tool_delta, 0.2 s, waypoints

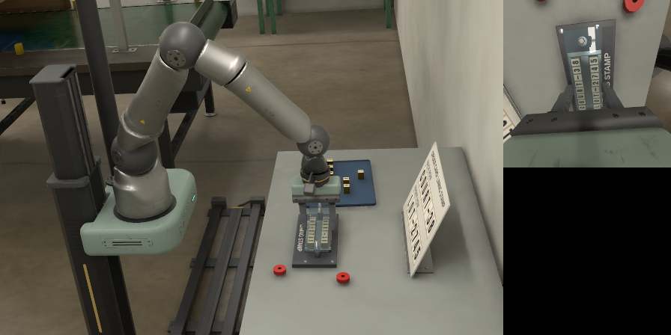R 76 927 1460, 0 100 0, -99 0 14, 55. Base. Camera 977, -4 46 89, 100 9 0

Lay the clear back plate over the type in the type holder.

R500501501500500500513 B500500500
